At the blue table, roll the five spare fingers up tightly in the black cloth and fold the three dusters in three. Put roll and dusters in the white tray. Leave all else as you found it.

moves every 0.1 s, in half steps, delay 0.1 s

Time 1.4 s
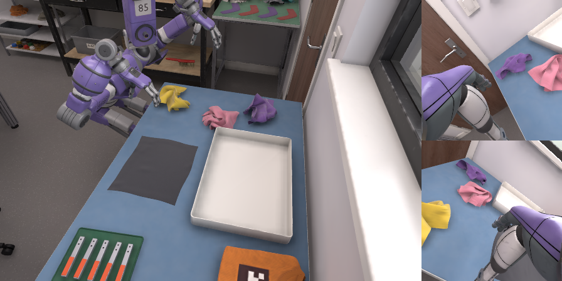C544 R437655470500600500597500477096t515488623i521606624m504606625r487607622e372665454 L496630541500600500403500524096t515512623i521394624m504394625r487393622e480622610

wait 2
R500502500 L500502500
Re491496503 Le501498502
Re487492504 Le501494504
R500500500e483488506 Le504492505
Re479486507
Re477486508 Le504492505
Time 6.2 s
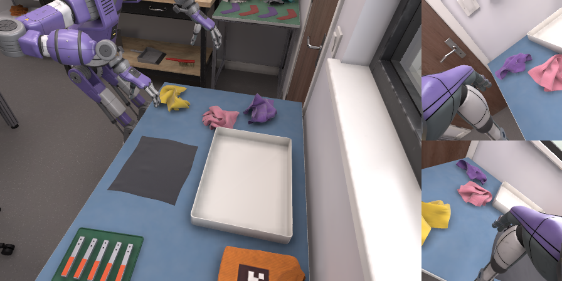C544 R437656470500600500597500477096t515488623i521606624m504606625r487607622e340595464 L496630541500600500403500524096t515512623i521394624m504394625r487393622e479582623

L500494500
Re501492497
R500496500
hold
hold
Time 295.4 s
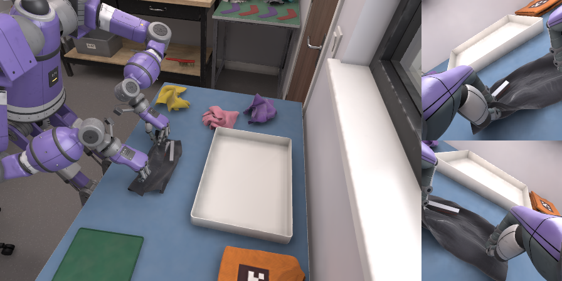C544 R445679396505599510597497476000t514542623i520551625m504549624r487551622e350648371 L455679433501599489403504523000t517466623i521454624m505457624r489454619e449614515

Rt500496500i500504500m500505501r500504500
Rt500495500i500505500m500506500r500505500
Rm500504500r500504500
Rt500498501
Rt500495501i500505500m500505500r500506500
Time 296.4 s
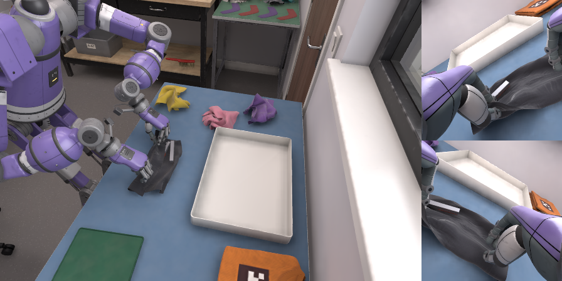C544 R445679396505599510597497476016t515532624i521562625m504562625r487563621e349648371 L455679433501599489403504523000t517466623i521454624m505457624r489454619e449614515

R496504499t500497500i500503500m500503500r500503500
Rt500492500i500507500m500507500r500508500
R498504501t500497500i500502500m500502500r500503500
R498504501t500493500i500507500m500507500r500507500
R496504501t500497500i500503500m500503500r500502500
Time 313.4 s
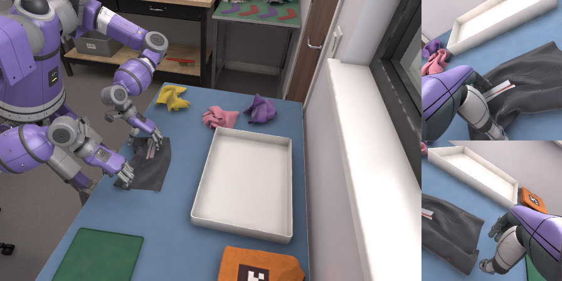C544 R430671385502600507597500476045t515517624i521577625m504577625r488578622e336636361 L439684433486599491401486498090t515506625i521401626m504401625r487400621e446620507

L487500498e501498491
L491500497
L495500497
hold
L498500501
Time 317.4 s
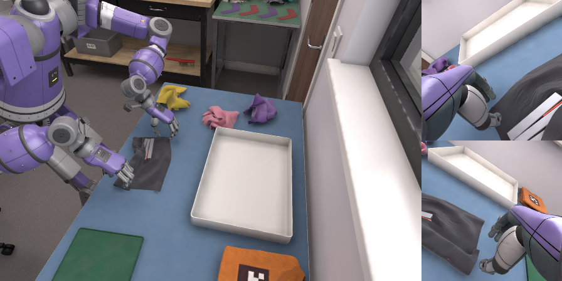C544 R430671385502600507597500476045t515517624i521577625m504577625r488578622e336636361 L458681446497600495401498513026t516470623i521431625m504428625r487426621e449612523

hold
hold
hold
L500502500
L499506498502500499500
L499514496501498497500
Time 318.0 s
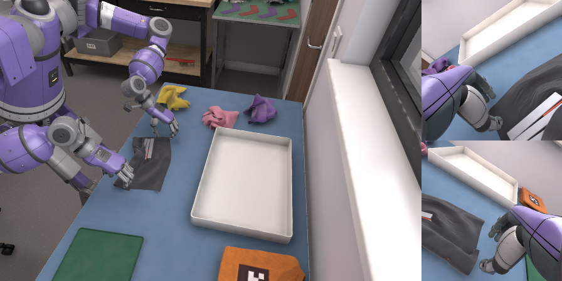C544 R430671385502600507597500476045t515517624i521577625m504577625r488578622e336636361 L458682446497600495401498513037t515479624i521427625m503427625r487426621e449612523

L499518496501496497500
L499518496501496497500
L499514496501498497500
L499510498
L500506500
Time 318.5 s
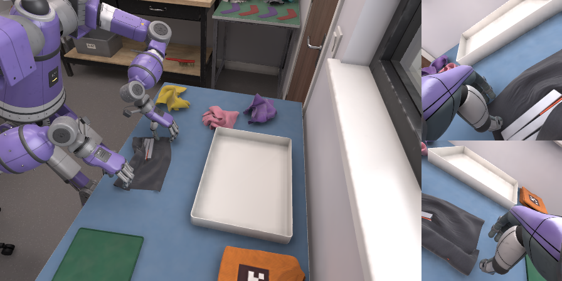C544 R430671385502600507597500476045t515517624i521577625m504577625r488578622e336636361 L457686445499600496401500510037t515479624i521427625m503427625r487426621e448615520

hold
hold
hold
L500504500502500499500
L500506500
L500508500
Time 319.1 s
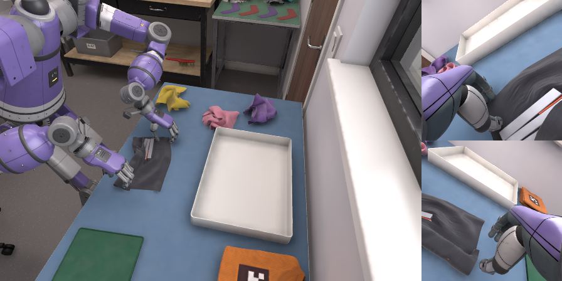C544 R430671385502600507597500476045t515517624i521577625m504577625r488578622e336636361 L457687445500600497401500510038t514480624i521427625m503427625r487426621e448615520

L500510500t501497500i500501500m501502500r500503500
L498508501t501492499i500502500r500505500
L494508502t503477494i500510498m500506498
L494508502t504464487i500518495m500510497
L494506502t505463485i500519494m500510497r500502500
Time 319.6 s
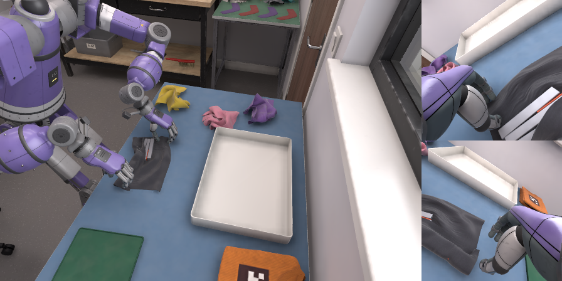C544 R430671385502600507597500476045t515517624i521577625m504577625r488578622e336636361 L456687445499600497401500510022t515469622i521433624m504431624r487431621e448616520

L494502500t503478490i499514495m500509498r500504500
L494502500t502490496i499511497m500507499r500505500
L494504500t502490496i499513496m500505499r500506500
L492506501t502489495i500515496m500504500r500506500
L490508501t502487494i500516495m500505500r500505500
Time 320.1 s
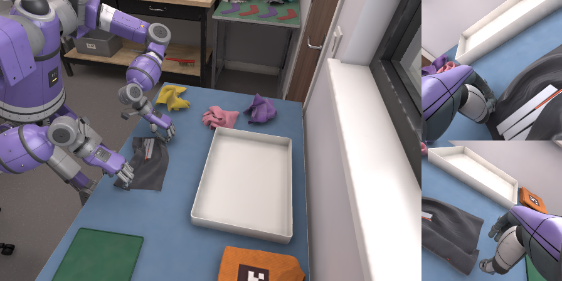C544 R430671385502600507597500476045t515517624i521577625m504577625r488578622e336636361 L456687445500600497401501510000t516447616i520441623m504443621r487437621e447616519

L488508502i500517494r500504500
L487510500t503486493i499519493m501505499r500504500
L500500500500500500500t498517508i500495501m500496503r500502500
Lt498513508m500499503r500505500
Lt499511507m500500503r500505500
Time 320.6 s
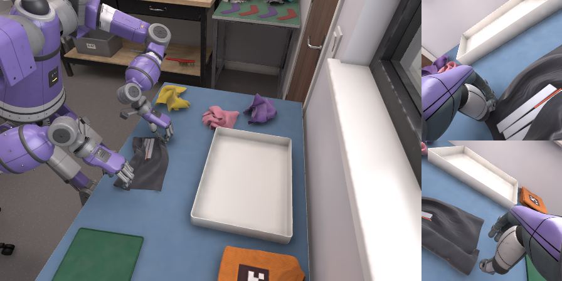C544 R430671385502600507597500476045t515517624i521577625m504577625r488578622e336636361 L455687445501600496400501510000t516451620i521439624m504445623r487443622e447617520

Lt500502502i500497501m500503501r500505500
Lt500499502i500498501m500504501r500505500
Lt500498501m500505500r500505500
Lt500497500m500506500
L498502501m500507499
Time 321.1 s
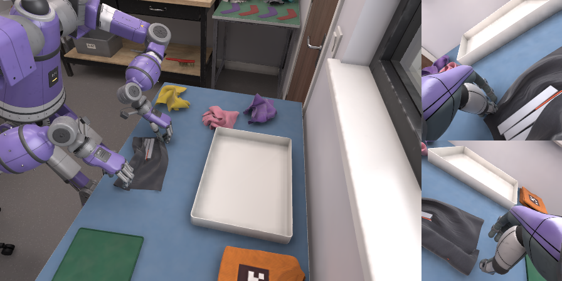C544 R430671385502600507597500476045t515517624i521577625m504577625r488578622e336636361 L456686445501600496400502510000t515455625i521434626m504447626r487452622e447616520

Lt501482494i499510498m500506497r500496500
L496500501t503469485i499518494m501509494
Lt505462478i499522491m501511493
Lt504468480r500499500
hold
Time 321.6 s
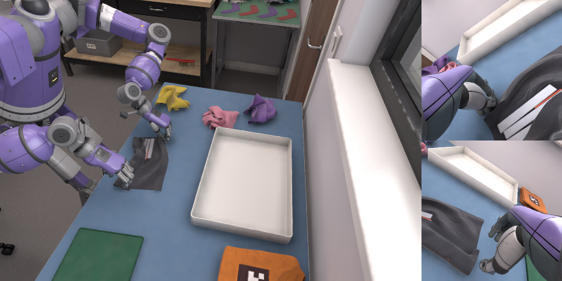C544 R430671385502600507597500476045t515517624i521577625m504577625r488578622e336636361 L455686445501600497400501510000t515442621i522438625m504456622r487448622e447617520

Lt506477485m501502499
Lt507482488i498515494m501502499
hold
hold
Lm500502499
hold
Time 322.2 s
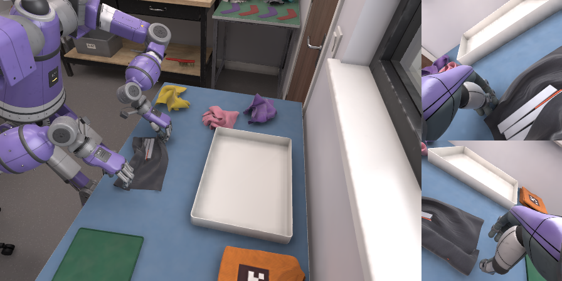C544 R430671385502600507597500476045t515517624i521577625m504577625r488578622e336636361 L455686445501600497400501510000t515434617i522443623m505458621r487448622e447616520

L502498499
L502496499
L504492499
L506488500t507483488
L506488500
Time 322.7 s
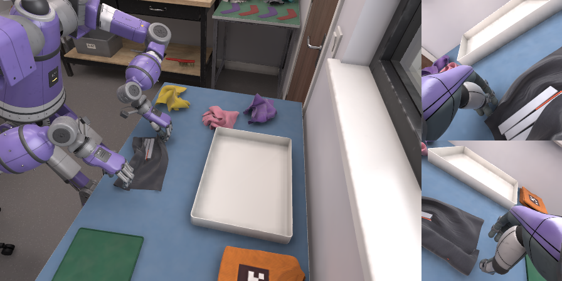C544 R430671385502600507597500476045t515517624i521577625m504577625r488578622e336636361 L455685445501600497400501510000t513434617i521443623m504459620r487448622e448616520

L506492500t505493496i499509497m500498501
L508496499t503502498i500506499m500497502
L508498499t502507501i500503501m500495503
L506500500500502500500t501513503i500499502m499493503
L506500500t499516505i500496502m499491504
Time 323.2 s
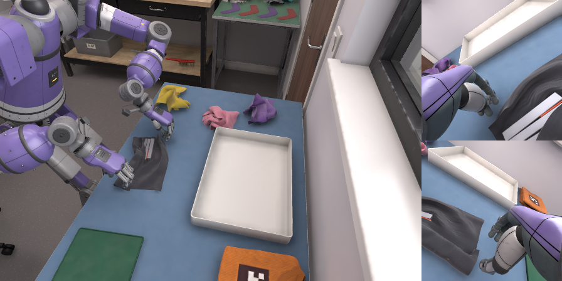C544 R430671385502600507597500476045t515517624i521577625m504577625r488578622e336636361 L458683445501600497400501510000t514436616i523443624m505459620r487448622e448615520

L509500501500502500500t499516505i500495502
L508500499500502500500t499515505m498491504
L506500500500504500500i500496502m498490504
L506498500500504500500t498514505
L506498500500504500500t498513504
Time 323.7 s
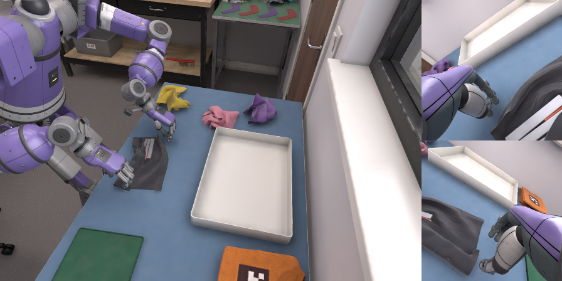C544 R430671385502600507597500476045t515517624i521577625m504577625r488578622e336636361 L459683445501600497401501512000t515442616i523441627m505459619r487448622e448614521

L506500500500504500500t497508502
L507500502500506500500
L507500502500506500500i500500499
L507500502500506500500t497514503i499508499m500497502r500501500
L506500500500506500500t497512503i499510498m500497501e503488503
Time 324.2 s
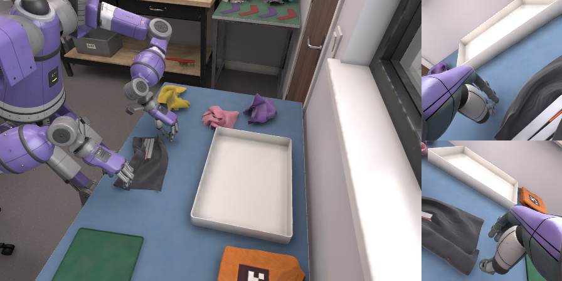C544 R430671385502600507597500476045t515517624i521577625m504577625r488578622e336636361 L461683445501600497401501517000t515451618i523439627m503452623r487448622e448613523

L506500500500508500500
L506500500501508502500t499505501i499505499
L507500502501508502500t500503502m500500501
L507498502500508500500t501502502
L506500500500508500500t502495499i499507498m501501500
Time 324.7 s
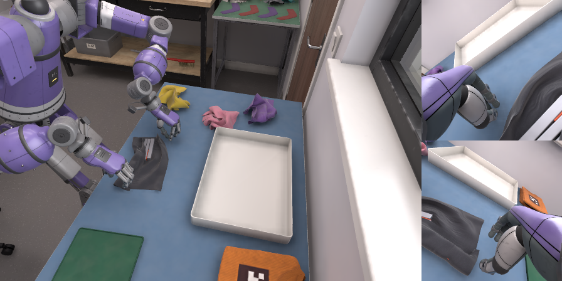C544 R430671385502600507597500476045t515517624i521577625m504577625r488578622e336636361 L463683445500600497403500524000t512464622i522449626m503449624r487449622e449611524

L504500501500508500500t504479492i498514494m501506497
L505500503498510501500t501501501i500499500m500501500
L505500503500510500500t501503502m500499501
L504500501500510500500t501503502i501497501
L504500501501510502500t501499501
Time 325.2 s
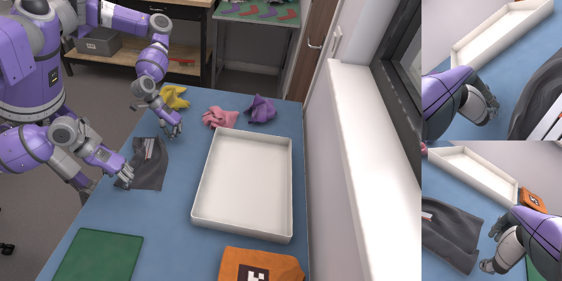C544 R430671385502600507597500476045t515517624i521577625m504577625r488578622e336636361 L464683446499600497405500532000t513462623i521451625m504450624r487449622e449609527

L503500503501506502500
L503500501500504500500t500498501
Lt501497501i499501500
Lt501496501
Lt501494498i499504498m500501500
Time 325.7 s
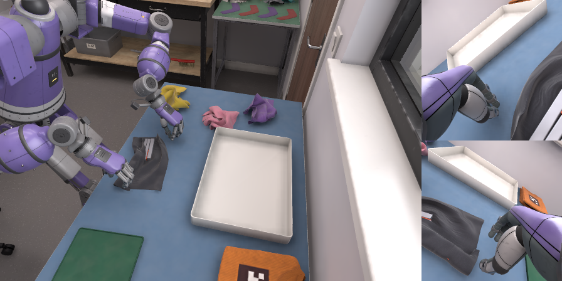C544 R430671385502600507597500476045t515517624i521577625m504577625r488578622e336636361 L465683446499600497407500537000t514461624i522449626m504450625r487449622e449609528

Lt503481492i499512495m501505498
hold
Lt502490496i499507497m500503499
Lt501499500i499503499m499500500
L500498500t500499499i499502499
L499494498499498503500t500500499i500501499m500499500r500499500
L497490499499494504500t500500499i500499500m500499500r500498500
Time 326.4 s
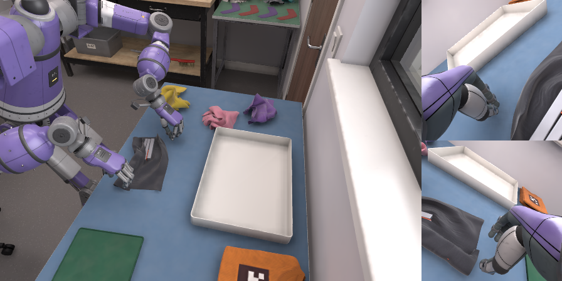C544 R430671385502600507597500476045t515517624i521577625m504577625r488578622e336636361 L465683446499600497407500537000t514458624i521449626m503450625r487449622e449608528

L497488499502494506500t500506500i500493500m500492500r500492500
L497486497502494506500t500505501m500496501r500496500
L497486497500492506500t500507501i500492500m501492501r500493500
L495488497500492506500t501503501i500496500m501496500r500497500
L494488496502492506500t501506501i500495500m500492500r500493500
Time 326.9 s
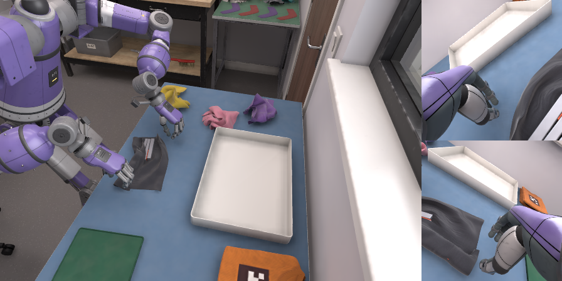C544 R430671385502600507597500476045t515517624i521577625m504577625r488578622e336636361 L464680445494600497405495531006t514464624i521442625m504444626r487443622e450607527

L494488494502492506500t501503500i500497500m500497500r500497500
L492490496500492506500t500505500i500495500m500494500r500494500e505490490
L492494496500492506500t500502500i500498500m500498500r500498500
L492494494499492504500t500505500i500496500m500495500r500495500
L489494493500492506500t500502500i500498500m500498500r500498500
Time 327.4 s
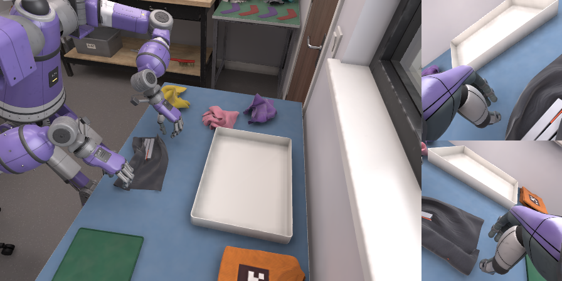C544 R430671385502600507597500476045t515517624i521577625m504577625r488578622e336636361 L462677444489599497404490524020t515470624i521435625m504436625r487435622e451605525

L487494492500492506500t500506500i500495500m500495500r500495500
L484494490500490506500t500502500i500498500m500498500r500498500
L481496487500490506500t500506500i500495500m500495500r500495500
L479496486500490506500t500501500i500498500m500498500r500498500
L481496487500490506500t500506500i500495500m500495500r500495500
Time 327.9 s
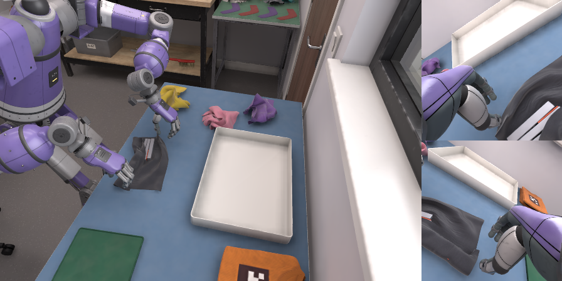C544 R430671385502600507597500476045t515517624i521577625m504577625r488578622e336636361 L458675442483599496403484516030t515476624i521431625m504430625r487430622e451606521

L479496486500490506500t500501500i500499500m500498500r500499500
L478496484498490507500t500506500i500495500m500495500r500495500
L476496485498490507500t501501500i500499500m500499500r500499500
L475496487500490506500t501506500i500495500m500495500r500494500
L477496487500490506500t500501500i500499500m500499500r500499500
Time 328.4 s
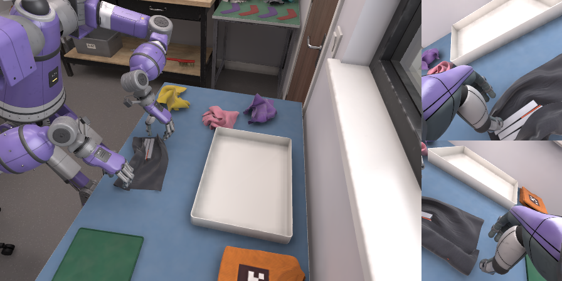C544 R430671385502600507597500476045t515517624i521577625m504577625r488578622e336636361 L452674438478597493403478507041t515481624i521425625m504425625r487425622e451608517

L479498486499492504500t500506500i500495500m500495500r500495500
L479498488499492504500t500501500i500499500m500499500r501500500
L482498489499492504500t500506500i500494500m500495500r500495500e499500485
L482498489499494504500t500501500i500499500m500500499r500499500e499498485
L485498492t500505500i500495500m500495500r500494500
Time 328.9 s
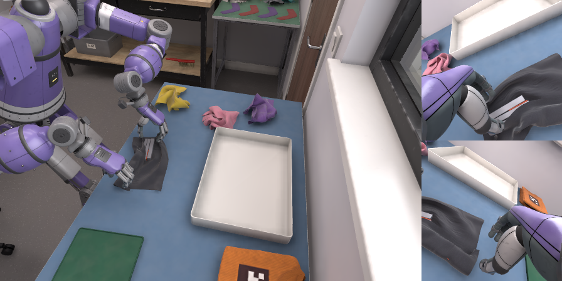C544 R430671385502600507597500476045t515517624i521577625m504577625r488578622e336636361 L446674435474596491403474499050t515486625i521421625m504420625r488420622e450609512

L487500494501498502500t500506500i500494500m500493500r500493500
L490502495
L492506496m500497500
L493514498
L496522499
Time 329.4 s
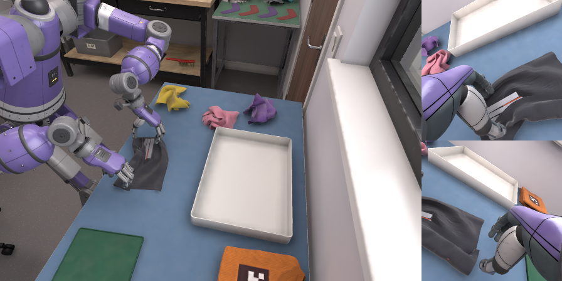C544 R430671385502600507597500476045t515517624i521577625m504577625r488578622e336636361 L443674433473596490404473497065t515493625i521413625m504413625r487412622e450610510

L496526499
L497528499
L498528501
L500522500
L500514500
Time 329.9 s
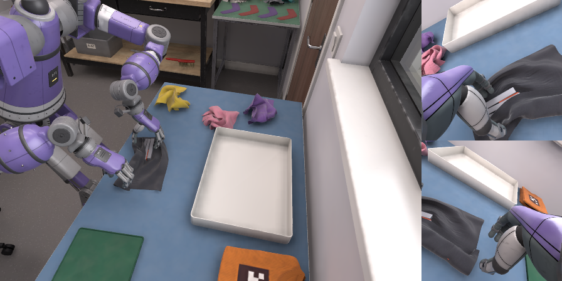C544 R430671385502600507597500476045t515517624i521577625m504577625r488578622e336636361 L442681433473596490404472497065t515493625i521413625m504413625r487412622e448614509

L498510501
hold
L500502500
hold
hold
L498500501498498501500
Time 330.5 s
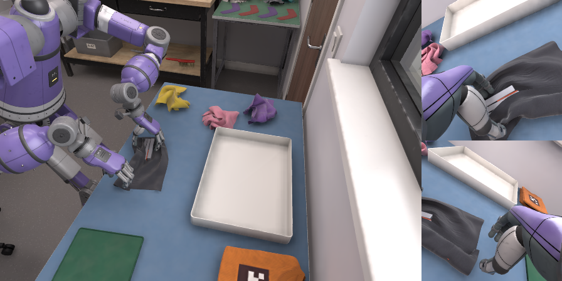C544 R430671385502600507597500476045t515517624i521577625m504577625r488578622e336636361 L442683433473596490404473497065t515493625i521413625m504413625r487412622e448616509

L496500499m500499500
L492500501500496500500
L487500500500496500500
L485500499500494500500e499500492
L483500499500494500500e501500489
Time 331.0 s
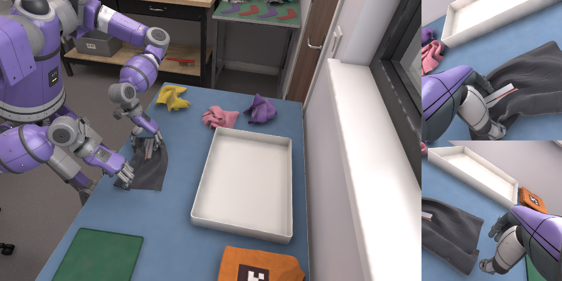C544 R430671385502600507597500476045t515517624i521577625m504577625r488578622e336636361 L440683433473596489404473495066t515493625i521413625m504412625r487412622e448616509

L481500500500494500500m500501500
L481502500500494500500
L481500500500494500500
L481502500500494500500i499500500
L481500500500494500500
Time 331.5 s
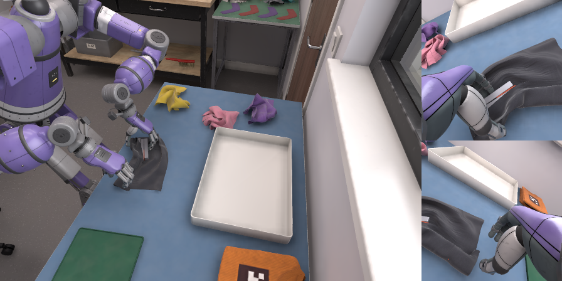C544 R430671385502600507597500476045t515517624i521577625m504577625r488578622e336636361 L435683433474596487404473489066t515493625i521412625m504413625r487412622e447618507

L481500500500494500500
L483500499500494500500i500501500
L485502501500494500500
L489502499
L494500500501498502500i500502500
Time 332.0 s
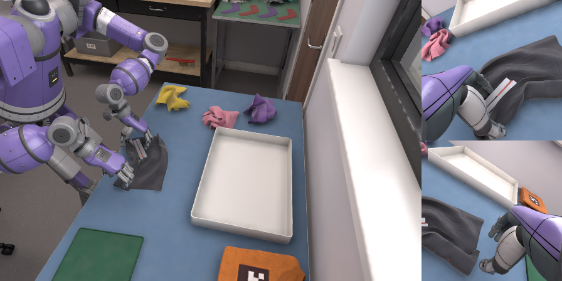C544 R430671385502600507597500476045t515517624i521577625m504577625r488578622e336636361 L430683433475596486405473484066t515493625i521412625m504413625r487412622e446620505

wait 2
Li501501500
hold
Li501502500
L500496500
L502492499r500502500
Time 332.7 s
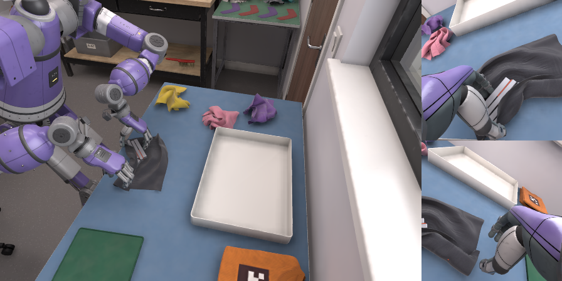C544 R430671385502600507597500476045t515517624i521577625m504577625r488578622e336636361 L430683433474596486405472483065t515493625i521413625m504413625r487412622e446620505

L504482501t500495500i499503500m500502500r500507500
L509476501t501488500i499507500m500504500r500506500
L512476504t501477497i499513499m500507499r500505500e508480504
L515480506t501475496i500515499m500509499r500504500
L519486506501500497500t499508500i500497500m500501500r500499500
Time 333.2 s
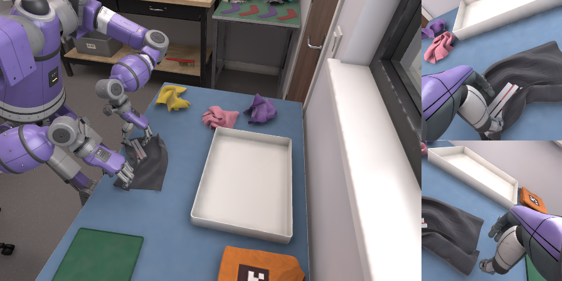C544 R430671385502600507597500476045t515517624i521577625m504577625r488578622e336636361 L432678433475596486405472483040t516476623i521424625m504419625r487419622e447618505

L522494510501500496500t499515502i500493501m500500501r500499500
L525496513502500493500m500498501r500499500
L527498516502500493500t500502500i500501500m500502500r500503500
L528498516503500491500t500499500
L529498518503500491500t500497500i500503500m500503500
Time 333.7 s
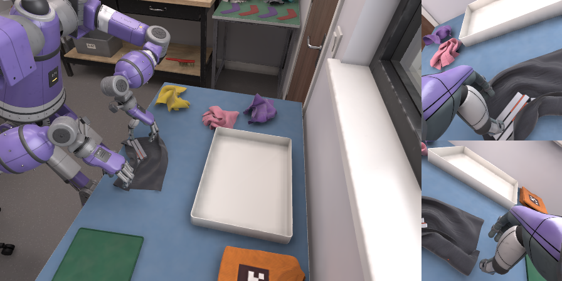C544 R430671385502600507597500476045t515517624i521577625m504577625r488578622e336636361 L439676437479597487404477483049t515485624i521421625m504421625r487420622e448615509

L530498520504498488500t500495500m500501500r500502500
L529498518504498488500t501486498i500507499m500503499r500504500
L528498514504500488500t500499500i500501500m500501500
L527500512504500488500t501491498i500507499m500505499r500504500e505486503
L525504511503500489500t500503501i500501501m500501501
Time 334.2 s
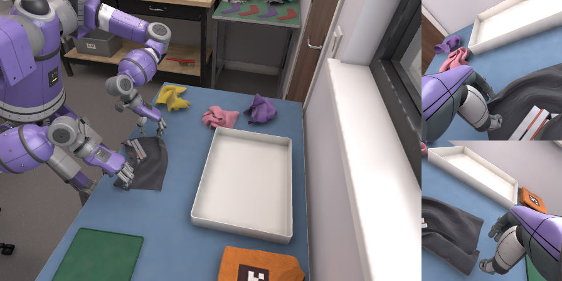C544 R430671385502600507597500476045t515517624i521577625m504577625r488578622e336636361 L447676441490599491402488482037t515477624i521426625m504424625r488425622e449613512

L521508508503500491500t500501501i500502501m500504501r500503500
L519514506503498491500t500495500i500503500m500502500
L516516503503498491500t500500501i500501500m500502500
L511516503504500492500t500501500m500502500r500501500
L509514501503500495500
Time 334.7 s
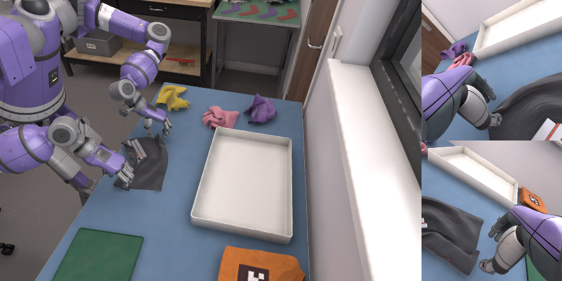C544 R430671385502600507597500476045t515517624i521577625m504577625r488578622e336636361 L452679443499600494402498480031t515475624i521430626m504428625r488428622e449612511

L507510502501500496500
L503506501501500497500
hold
L500502500
hold
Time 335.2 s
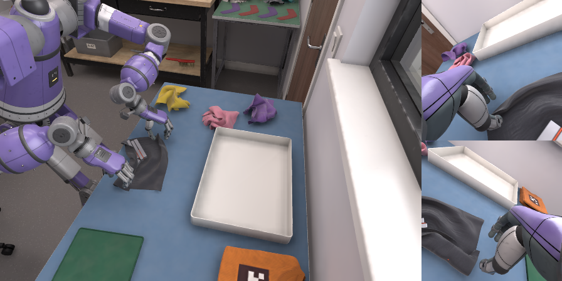C544 R430671385502600507597500476045t515517624i521577625m504577625r488578622e336636361 L454681443501600495402500481032t515477624i521429626m504429625r488429622e449613510

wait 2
L500502500
L500504500500498500500
L499508498
L499512498502496499500
L499516498502496499500
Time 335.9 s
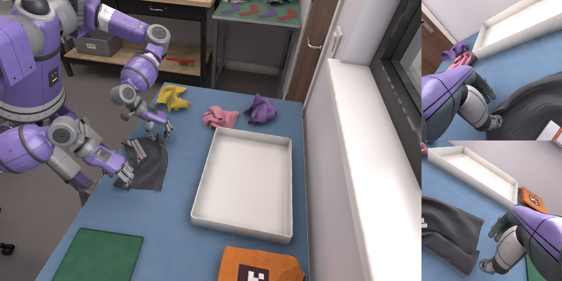C544 R430671385502600507597500476045t515517624i521577625m504577625r488578622e336636361 L454682443501600495402500480032t515477624i521429626m504429625r488429622e449614510

L501516497501494497500
L499514498
L499512498502496499500
L500508500
hold
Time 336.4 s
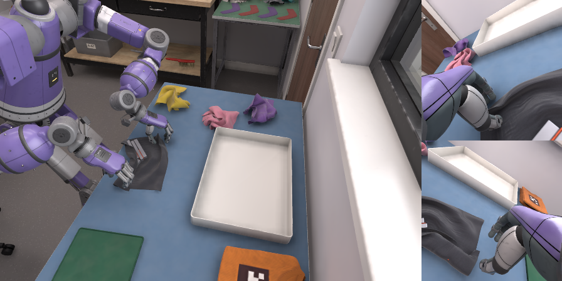C544 R430671385502600507597500476045t515517624i521577625m504577625r488578622e336636361 L454686443503600497403502475032t515477624i521429626m504429625r488429622e447617508

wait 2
L500502500
hold
L500504500
L500506500
L500504500t500496500i500506500m500505500r500505500
hold
Li500507500m500505500r500505500
